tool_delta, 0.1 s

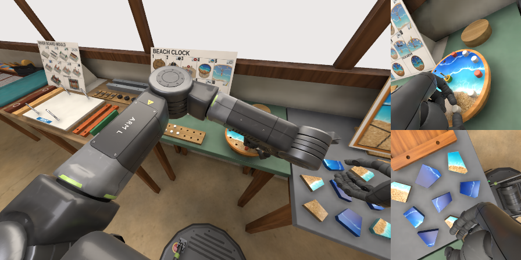R 381 353 146, -6 61 79, 4 79 -61, 20, tips 15 30 125, 21 65 125, 4 65 125, -13 65 121, -27 67 109. L 194 427 261, -1 100 5, 19 5 -98, 7, tips 17 -31 106, 18 -61 108, 7 -45 63, -10 -43 57, -21 -41 52. Base. Camera 1253, -5 75 66, 100 7 0

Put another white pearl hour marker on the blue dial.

R500500500500500500501t500500500i500500500m500500500r500500500l500500500 L497495471500500500501t500499500i499498500m500500505r500501504l500501504 B500500500
